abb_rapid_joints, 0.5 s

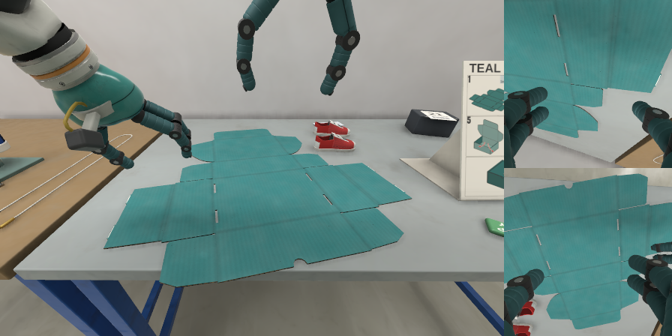R joints 95 46 -66 100 90 -89 -20, 465 -46 1031, 13 11 -99, -9 99 9, 90, tips 0 -57 146, 12 51 147, -12 51 147. L joints 75 66 -74 120 58 -63 -2, 486 165 912, 45 -16 -88, -10 97 -23, 90, tips 0 57 146, 12 -51 147, -12 -51 147. Torso joints 482. Base. Head 0 32. Camera 198 0 1060, 85 0 -52, 0 -100 0
T_ROB_R: MoveAbsJ [94.6,45.5,-65.5,100.2,90.3,-88.8,-20.0], vmax, fine, tool0;
T_ROB_R: g_MoveTo 89.9;
T_ROB_R: Set_thumb [0.0,-56.5,145.9];
T_ROB_R: Set_index [11.5,50.5,146.9];
T_ROB_R: Set_middle [-11.5,50.5,146.9];
T_ROB_L: MoveAbsJ [75.2,66.2,-74.0,120.1,57.7,-63.2,-2.4], vmax, fine, tool0;
T_ROB_L: g_MoveTo 90.1;
T_ROB_L: Set_thumb [0.0,56.7,145.8];
T_ROB_L: Set_index [11.5,-50.6,146.7];
T_ROB_L: Set_middle [-11.5,-50.6,146.7];
Set_torso [482.2];
Set_base [0.0,0.0,0.0];
Set_head [0.0,31.6];

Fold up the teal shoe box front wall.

T_ROB_R: MoveAbsJ [82.9,51.4,-64.6,94.4,81.3,-76.5,-39.0], vmax, fine, tool0;
T_ROB_R: g_MoveTo 59.8;
T_ROB_R: Set_thumb [0.0,-41.3,145.9];
T_ROB_R: Set_index [11.5,35.8,146.8];
T_ROB_R: Set_middle [-11.5,35.8,146.8];
T_ROB_L: MoveAbsJ [74.7,61.7,-74.6,109.2,58.8,-59.0,-8.5], vmax, fine, tool0;
T_ROB_L: g_MoveTo 59.2;
T_ROB_L: Set_thumb [0.0,41.4,145.8];
T_ROB_L: Set_index [11.5,-35.1,146.7];
T_ROB_L: Set_middle [-11.5,-35.1,146.7];
Set_base [0.0,-0.1,0.0];
